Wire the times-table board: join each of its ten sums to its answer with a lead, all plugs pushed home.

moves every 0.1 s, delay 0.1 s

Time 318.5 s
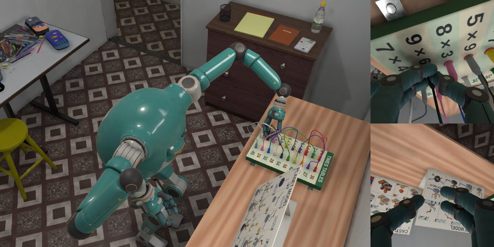C547 R493779409550587496499505600022t500480645i512519646m488519646e416786405 L613846562476583450569478431000t500505644i512499644m488489647e570767631

Lt500481489i500511494m500520491
L500509502
Lt500483490i500510494m500518492
L500506502t500492496i500504498m500509497
L500501501500500500500t500501500i500499500m500500501
L500499500t500502500i500498500m500498500
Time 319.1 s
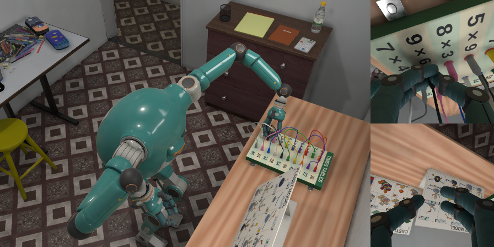C547 R493780409550587496499505600022t500480645i512519646m488519646e416786405 L613846562476583450569478431000t500505643i512500644m488489647e571768631

Lt500503500i500497500m500497500
L500500501t500503500i500496500m500497499
L501499502t500510501i500487501m500491499
L502496504t500510501i500486502m500493499
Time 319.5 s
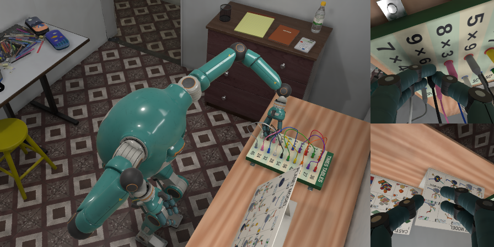C547 R493779409550587496499505600022t500480645i512519646m488519646e416786405 L613846563476583450569478431001t500509644i512496644m488485647e570767632

L502493507t500509501i500488502m500497500
L504491509t500505501i500493502
L505489511t500504501i500495501m500500501
L506488512t500511501i500488501m500491501
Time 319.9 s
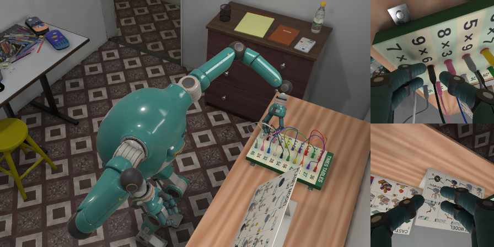C547 R493779409550587496499505600022t500480645i512519646m488519646e416786405 L614843566476583450569478431020t500519645i512483646m488480646e569767633

L506488512t500519500i500480500m500482500
L505489510t500525500i500475500m500476500
L503491508t500521500i500478500m500479500
L503493507
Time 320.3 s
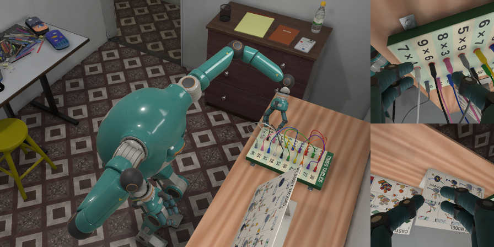C547 R493779409550587496499505600022t500480645i512519646m488519646e416786405 L616838571476583450569478431061t500540646i512462647m488462647e567766634

L503494506
L502495505
L502496505
L502496504
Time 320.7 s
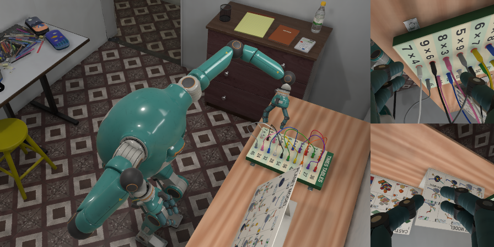C547 R493779409550587496499505600022t500480645i512519646m488519646e416786405 L618835573476583450569478431079t500549646i512452647m488453647e567766635

L502497503
L502497503
L501497503
L501498502
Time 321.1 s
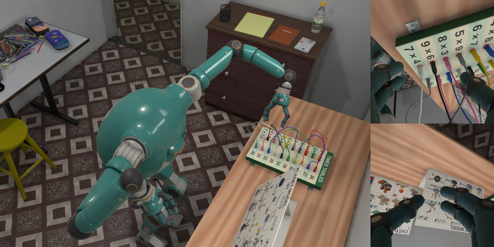C547 R493779409550587496499505600022t500480645i512519646m488519646e416786405 L619833575476583450569478431079t500549646i512452647m488453647e566766635

L501498502
L502496503
L503493507
L504490510
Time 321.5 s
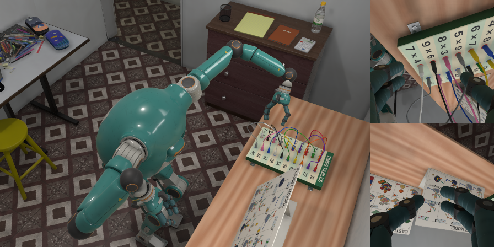C547 R493779409550587496499505600022t500480645i512519646m488519646e416786405 L619832576476583450569478431080t500549646i512452647m488453647e566766635

L506488512
L507485514
L507484516
L507485515
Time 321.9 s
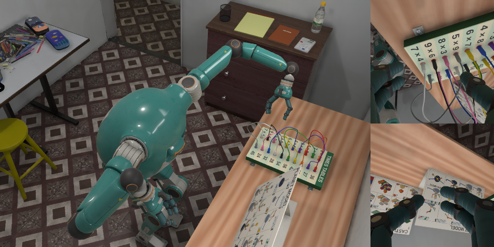C547 R493779409550587496499505600022t500480645i512519646m488519646e416786405 L621827581476583450569478431080t500549646i512452647m488453647e566765636

L506487513
L505490510
L503493507
L502496503
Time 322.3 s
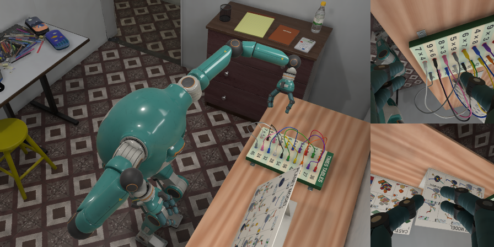C547 R493779409550587496499505600022t500480645i512519646m488519646e416786405 L624821587476583450569478431080t500549646i512452647m488453647e566765636

L501499501
hold
hold
L505503498t500494500i500505500m500505500
L510506495500501500500t500487500i500511500m500511500
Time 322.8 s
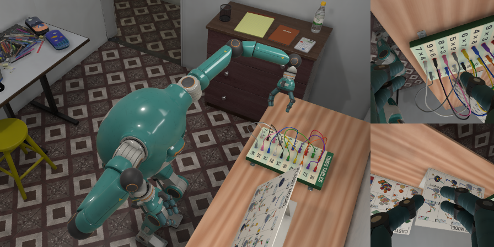C547 R493779409550587496499505600022t500480645i512519646m488519646e416786405 L625820588476583450569478431080t500549646i512452647m488453647e566765635

L514509492500502500500i500512500
L516510491500503500500t500490500i500512500m500511500e517502480
L516511489500503500500t500489500i500512500m500512500e517502478
L517511488500503500500t500488500i500512500m500512500
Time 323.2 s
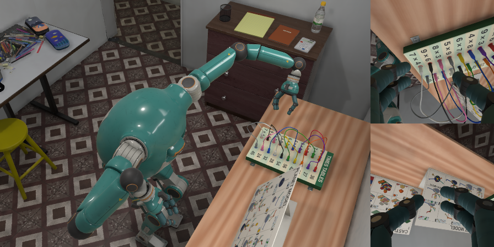C547 R493779409550587496499505600022t500480645i512519646m488519646e416786405 L630824585474583451567479429056t500536646i512463647m488463647e572766629

L516513488500503500500t500488500i500512500m500513500
L515512487499503499500i500509500
L513511487500503500500t500493498i500506498m500507498
L511511486500503500500t500496500i500503500m500504500
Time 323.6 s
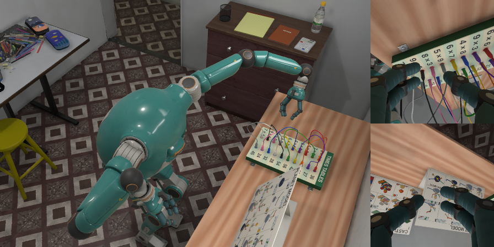C547 R493779409550587496499505600022t500480645i512519646m488519646e416786405 L637829579472583451563478426030t500523646i512477647m488477647e580770618

L509510485500503500500t500495499i500504499m500505499
L507510486500503500500t500488496i500510498m500510497
L506510485500503500500t500498500i500501500m500502500
L504509485500503500500t500493498i500505499m500506499
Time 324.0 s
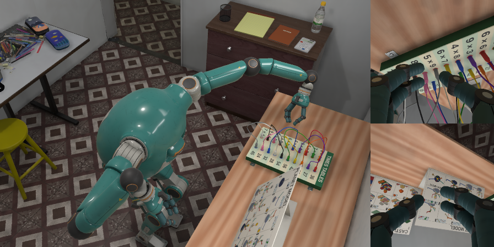C547 R493779409550587496499505600022t500480645i512519646m488519646e416786405 L641833573469583453560478423016t500516644i512482646m488483646e585774609

L502509484499503500500t500506502i500497501m500496501
L501509484m500497501
L499508484500501499500t500506502
L497507484i500499501
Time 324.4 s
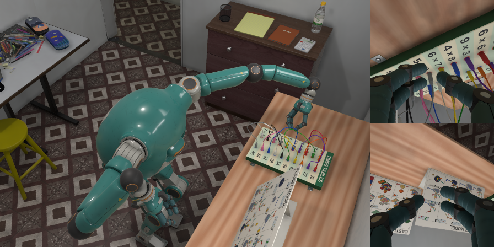C547 R493779409550587496499505600022t500480645i512519646m488519646e416786405 L642837566467582453557478421015t500516644i512484646m488484646e588778603

L495506483500500500500
L494506483
L493505485
L493504488
